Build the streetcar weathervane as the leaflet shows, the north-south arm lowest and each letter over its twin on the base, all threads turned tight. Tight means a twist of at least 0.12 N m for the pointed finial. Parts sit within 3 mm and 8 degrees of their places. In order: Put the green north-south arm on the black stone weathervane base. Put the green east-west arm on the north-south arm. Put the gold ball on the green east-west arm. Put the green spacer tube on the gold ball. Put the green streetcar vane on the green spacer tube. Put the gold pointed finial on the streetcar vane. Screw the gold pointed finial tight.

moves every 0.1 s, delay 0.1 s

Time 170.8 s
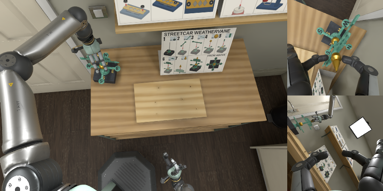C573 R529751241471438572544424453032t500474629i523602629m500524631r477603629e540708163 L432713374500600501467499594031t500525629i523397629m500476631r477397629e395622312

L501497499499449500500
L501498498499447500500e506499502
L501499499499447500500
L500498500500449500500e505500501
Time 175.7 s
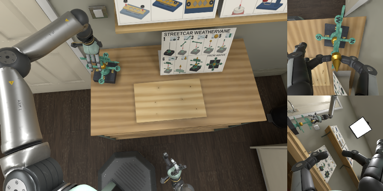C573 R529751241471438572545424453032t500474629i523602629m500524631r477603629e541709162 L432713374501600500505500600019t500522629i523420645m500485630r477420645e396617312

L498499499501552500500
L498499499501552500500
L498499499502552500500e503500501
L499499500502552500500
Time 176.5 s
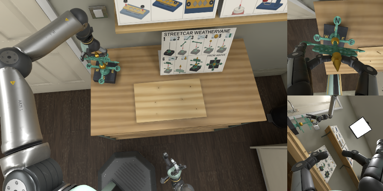C573 R529751241471438572545424453032t500474629i523602629m500524631r477603629e541709163 L431713375501600499600499496019t500522629i523420645m500485630r477420645e398617312

L501499499501531499500
L501499498
L501499498500502500500
hold
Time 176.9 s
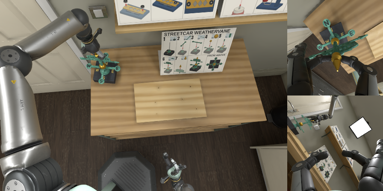C573 R529751241471438572545424453032t500474629i523602629m500524631r477603629e541709163 L431713375500600499582499443019t500522629i523420645m500485630r477420645e399615312

hold
L501499498500499500500t500493497i500501500m500511495r500501500
Lt500498499m500504499
Lt500501500i500499500m500501500r500499500
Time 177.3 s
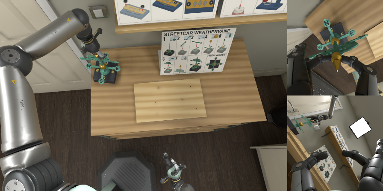C573 R529751241471438572545424453032t500474629i523602629m500524631r477603629e541709163 L431713375500600499582500443019t500522629i523421645m500485630r477421645e399615312

Li500499500m500499500r500499500
L501499498500499499500t500501500
L500499498500493500500t500501500
L500499498500476500500t500504500m500498500
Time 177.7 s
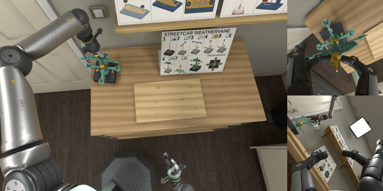C573 R529751241471438572545424453032t500474629i523602629m500524631r477603629e541709163 L431713375501600499583499445023t500523629i523420645m500483631r477420645e399615312

L500499498499458500500t500507500i500493496m500493499r500493496
L499499497499449500500t500505500i500488493m500492500r500488493
L499498497499448501500t500501500i500487492m500494500r500487492
L500498497499448500500t500498500i500488492m500498501r500488492
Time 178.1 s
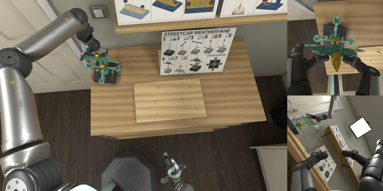C573 R529751241471438573545424453032t500474629i523602629m500524631r477603629e541709163 L431713375501600499600499494032t500528629i523415642m500478630r477415642e397618312

L501499497500448500500i500490492r500490492
L500499497499448500500t500498500i500491492m500501500r500491492
L501498498499449500500i500493494r500493494
L501498498499448500500e503503501
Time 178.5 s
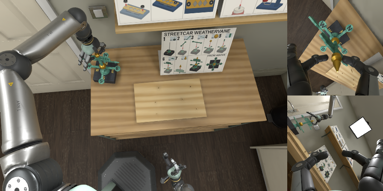C573 R529751241471438572545424453032t500474629i523602629m500524631r477603629e541709163 L431713374501600500568499573032t500526629i523401632m500476631r477401632e395621312

L501499498499448500500
L501498498499447500500
L500498498499448500500
L501499498499448500500e505498501
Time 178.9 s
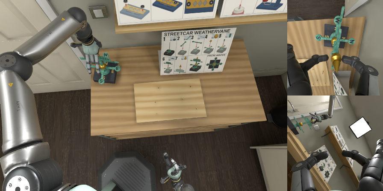C573 R529751241471438572545424453032t500474629i523602629m500524631r477603629e541709163 L432713374501600501496499600032t500526629i523397629m500476631r477397629e395622312

L501499498499448500500
L502498499499449500500e507499502
L501499499499448500500
L501498500499448500500e506501502
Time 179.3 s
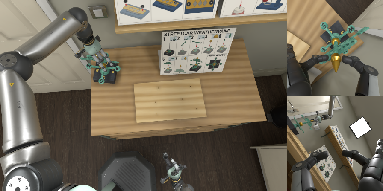C573 R529751241471438573545424453032t500474629i523602629m500524631r477603629e541709163 L432713374500600501426499568032t500526629i523397629m500476631r477397629e395622312

L500499499499448500500e507499502
L501498499499448500500
L500499499499449500500e507502502
L500499499499448500500e506499502
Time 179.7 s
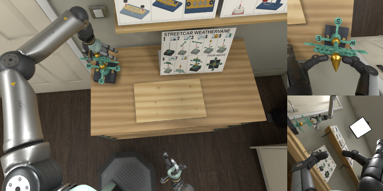C573 R529751241471438572545424453032t500474629i523602629m500524631r477603629e540709163 L432713375499600500400499496032t500526629i523397629m500476631r477397629e397622312

Re500501500 L500498499499447500500
L499498500499449500500e505502502
Re501501499 L498499499499448500500e505498501
L499499499499448500500
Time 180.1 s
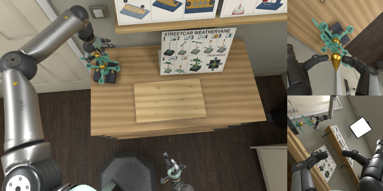C573 R529751241471438573545424453032t500474629i523602629m500524631r477603629e540709163 L432713375499600499432499427032t500526629i523397629m500476631r477397629e398623313

L499499498499447500500e503501501
L499498498499448500500
L499498498500448500500e500502500
L498499498499448500500
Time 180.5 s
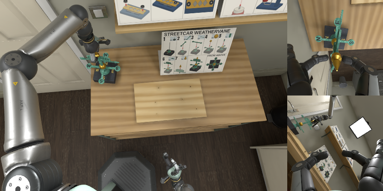C573 R529751241471438572545424453032t500474629i523602629m500524631r477603629e540708163 L432713375500600499505499400032t500526629i523397629m500476631r477397629e398623313

L499498498499452500500
L500499498500471500500
L500499498500490500500
hold
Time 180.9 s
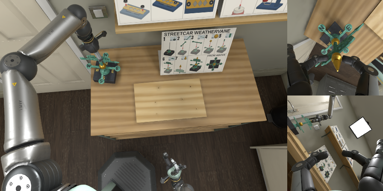C573 R529751241471438572545424453032t500474629i523602629m500524631r477603629e540708163 L431713375500600499557499418032t500526629i523397629m500476631r477397629e397624313

L500499498500500500500
hold
L500498498t500499500m500502500
Lt500495500m500505500
L500498498500501500500m500505500
L500499498t500500499m500505500
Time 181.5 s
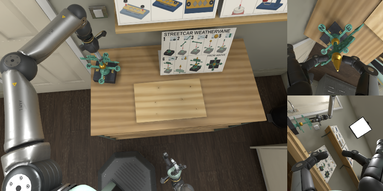C573 R529751241471438572545424453032t500474629i523602629m500524631r477603629e540708163 L431713375500600499557499418029t500525629i523397629m500478631r477397629e397624313

Lm500505500
Lt500502499m500505500
L500499498501501500500t500501500m500505500
L500498498501503500500m500505500
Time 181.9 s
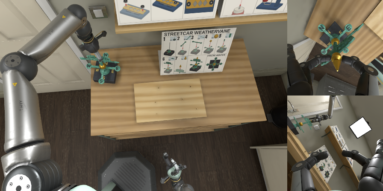C573 R529751241471438572545424453032t500474629i523602629m500524631r477603629e540708163 L431713375500600498556499417024t500525629i523397629m500484631r477397629e397624313

L500498498500508500500t500496499i500501501m500503498r500501501
L501499498500524500500t500493498i500505504m500507496r500505504
L502499498501542500500t500491496i500506505m500510493r500506505e506494501
L503498498501550500500t500492496i500506505m500511493r500506505
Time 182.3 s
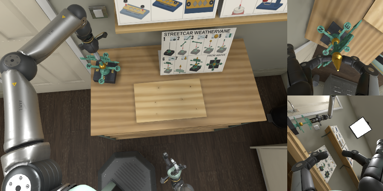C573 R529751241471438572545424453032t500474629i523602629m500524631r477603629e540708163 L431714375500600499541499409021t500524629i523398630m500486631r477398630e397624313

L502498497501551500500t500492497i500506505m500512493r500506505
L502498497501551500500t500493497i500506505r500506505
L502498496501553500500i500507505r500507505e505494501
L502498496501552500500i500507504r500507504e503491500
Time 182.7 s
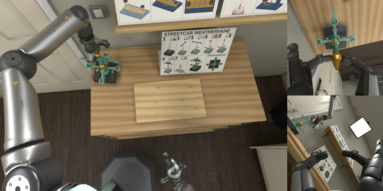C573 R529751241471438573545424453032t500474629i523602629m500524631r477603629e541709162 L432714375499600499475499403019t500522628i523405635m500485630r477405635e398622313

L501498495501552500500i500506504r500506504
L501498495501552500500i500507504r500507504
L501499495501552500500i500507504r500507504
L500499495501552500500
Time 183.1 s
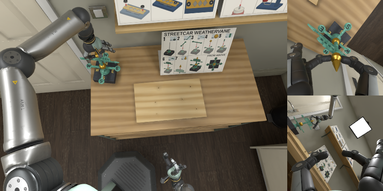C573 R529751241471438573545424453032t500474629i523602629m500524631r477603629e541709162 L432714375499600500409499458019t500522628i523413641m500485630r477413641e399619313

L500498495501552500500
L499499495501551500500i500503501m500513493r500503501
L499499495501552500500e499501500
L498498495501552500500e499502500
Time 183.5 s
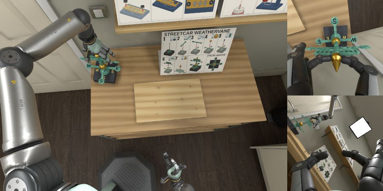C573 R529751241471438573545424453032t500474629i523602629m500524631r477603629e541709162 L432714375499600500406499534019t500522628i523419644m500485630r477419644e398617312

L498499496501552500500i500502501r500502501e499502500
L498499496501552500500e499502500
L498499496501551500500
L497499497501551500500
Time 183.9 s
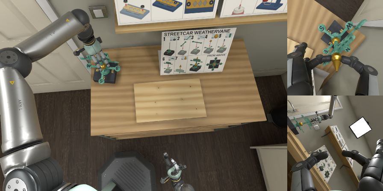C573 R529751241471438572545424453032t500474629i523602629m500524631r477603629e541709163 L432714374500600501449499586019t500522628i523421645m500486630r477421645e397617312

L497499498502553500500e500500500
L498499498502553499500e499504500
L498499499501551499500
L498499499501552500500e505502502
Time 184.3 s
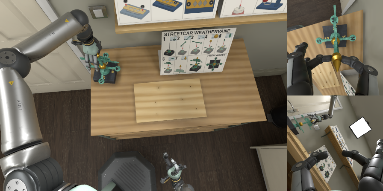C573 R529751241471438572545424453032t500474629i523602629m500524631r477603629e541709162 L432714374500600501525499597019t500523628i523422645m500486630r477422645e396617312

L499499499502552500500
L499499500502552500500e502502501
L499498500501551500500
L500499500501551499500
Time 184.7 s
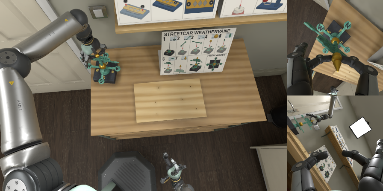C573 R529751241471438572545424453032t500474629i523602629m500524631r477603629e541709163 L431714374501600500591500542019t500523628i523422645m500486630r477422645e397618312

L500499499501552499500
L501499499501552500500
L501499499501548500500e507500502
L501498498501530499500
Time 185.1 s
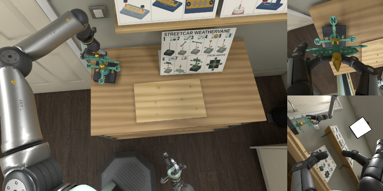C573 R529751241471438572545424453032t500474629i523602629m500524631r477603629e540709163 L431714375501600499597499476019t500523628i523422645m500486630r477422645e399616312

L501498498501511499500
L501498498500502500500
hold
Lt500494497m500510495
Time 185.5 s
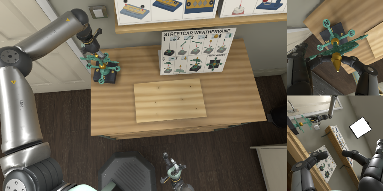C573 R529751241471438572545424453032t500474629i523602629m500524631r477603629e541709162 L431714375501600499582499442019t500523628i523422645m500486630r477422645e399616312

Lt500495498m500508497
L501498497500499500500t500498499m500503499
Lt500501500m500501500
L501499498m500500499
Lt500501500
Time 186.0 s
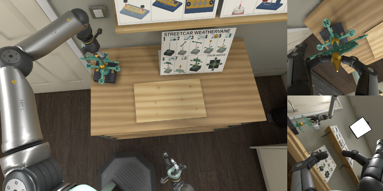C573 R529751241471438572545424453032t500474629i523602629m500524631r477603629e541709162 L431714375500600499582499443021t500523628i523422645m500485631r477422645e399616312

L501499498500499500500t500502500m500500499
L500499498500493500500t500504500m500498500
L500499498500475500500t500505500i500492496m500493500r500492496
L499498497500458500500t500503500i500486492m500492500r500486492
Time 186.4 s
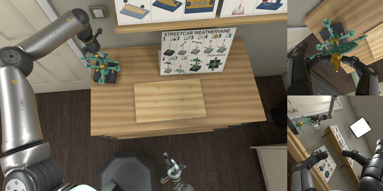C573 R529751241471438572545424453032t500474629i523602629m500524631r477603629e541709162 L431714375500600499584499446024t500525628i523422645m500483630r477422645e399616312

L499498497499450500500t500500501i500483490m500493500r500483490
L499498497499447500500t500498501i500487491m500497501r500487491
L500499498499448501500i500488491m500500501r500488491
L500499497499448501500i500492493m500501500r500492493
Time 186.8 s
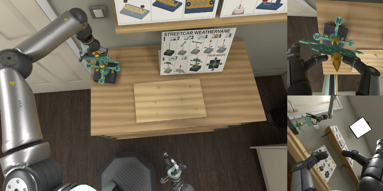C573 R529751241471438572545424453032t500474629i523602629m500524631r477603629e541709162 L431714375501600499599499513034t500527629i523407636m500475630r477407636e396619312

L502498498500448500500i500494495r500494495
L501498498500447500500
L500499498499448500500i500498499r500498499
L500499498499448500500e503502501
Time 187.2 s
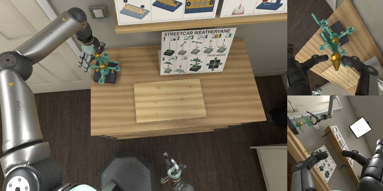C573 R529751241471438572545424453032t500474629i523602629m500524631r477603629e541709162 L431714374501600501560499580032t500525629i523399630m500476630r477399630e395622312

L501499498499448500500
L502498498499449500500e503497501
L501498498499448500500
L502497499499447500500e505499502
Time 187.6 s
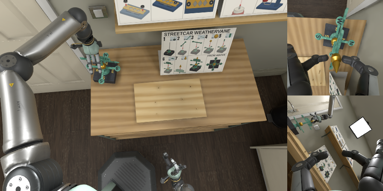C573 R529751241471438572545424453032t500474629i523602629m500524631r477603629e541709162 L432714374500600501497499600032t500525629i523397629m500476630r477397629e395623312

L501499498499448500500
L501499499499448500500e505501502
L500499499499448500500e506499502
Re500501500 L501499499499448500500
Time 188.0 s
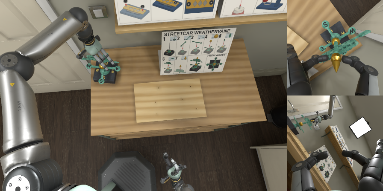C573 R529751241471438573544424453032t500474629i523602629m500524631r477603629e540709163 L432714374499600501420499560032t500525629i523397629m500476630r477397629e396623312

L501499499499449500500e505502502
L500499499499449500500e506499502
Re500500502 L500497500500448500500
L499499499499447500500e504498501
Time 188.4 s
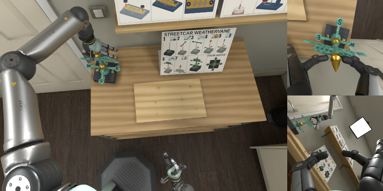C573 R529751241471438573545424453032t500474629i523602629m500524631r477603629e540708163 L432714375499600500401499487032t500525629i523397629m500476630r477397629e397623313

L499499499499448500500
L500497500499448500500
L499499498499448500500e504500501
L499499498499449500500
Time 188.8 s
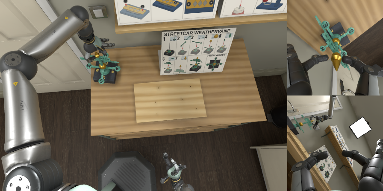C573 R529751241471438572545424453032t500474629i523602629m500524631r477603629e541709162 L432714375499600499440499420032t500525629i523398629m500476630r477397629e398623313

L499498498499448500500e503499501
L498499498499447500500
L499499498500448500500e500501500
Re500501500 L498499498499452500500
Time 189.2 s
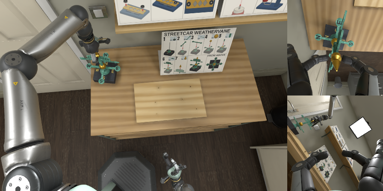C573 R529751241471438572544424453032t500474629i523602629m500524631r477603629e540709163 L432714375500600499514499401032t500525629i523398629m500476630r477397629e398623313

L500498498500470500500
L500499498500489500500
hold
hold
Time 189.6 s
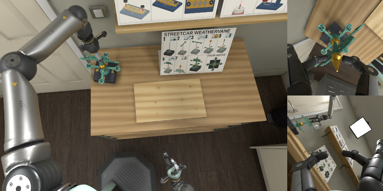C573 R529751241471438572545424453032t500474629i523602629m500524631r477603629e541709162 L431714375500600499557499418032t500525629i523398629m500476630r477397629e397624313

Lt500498500m500502500
L500498498500501500500t500495500m500505500
hold
Lt500501499m500505500
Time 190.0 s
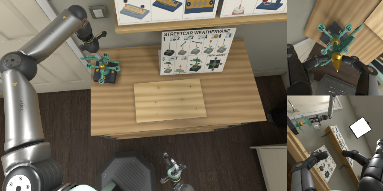C573 R529751241471438572545424453032t500474629i523602629m500524631r477603629e541709162 L431714375500600498557499418027t500524630i523398629m500479630r477397629e397624313

Lt500502499m500505500
L499499499501501500500m500505500
L500499499500503500500m500505500
L500499498500508500500m500505500
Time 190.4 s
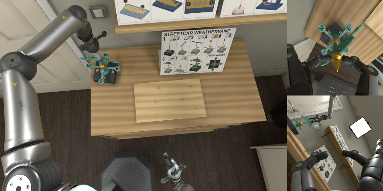C573 R529751241471438572545424453032t500474629i523602629m500524631r477603629e541709162 L431714375500600499555499417024t500525629i523398629m500484630r477397629e397624313

L501499498501525500500t500497499m500502499
L502499497501542500500t500493498i500502502m500506497r500502502
L502499497501550500500t500490497i500505504m500510494r500505505e506493501
L502499497501552500500t500491497i500508506m500512493r500508506
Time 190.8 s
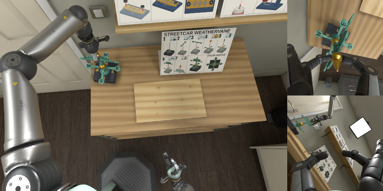C573 R529751241471438572545424453032t500474629i523602629m500524631r477603629e541709162 L431714375500600499523499403021t500524629i523398630m500485631r477398630e398623313

L502498497501552500500t500491497i500507506m500514493r500507506
L502498497501552500500i500506505r500506505
L502499496501551500500i500507505r500507505
L501499496501552500500e503491500
